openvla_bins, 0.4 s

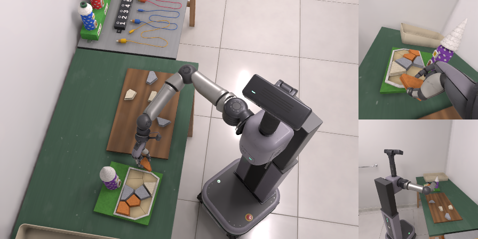R -157 201 1717, 35 72 60, -74 61 -30, 19, tips 13 18 104, 13 59 105, 5 38 53, -8 36 47. Base. Camera 2614, -1 -45 -89

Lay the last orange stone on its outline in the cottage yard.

131 146 121 127 100 75 10 128 128 128 128 128 128 128 128 128 128 128 128 128 128 128
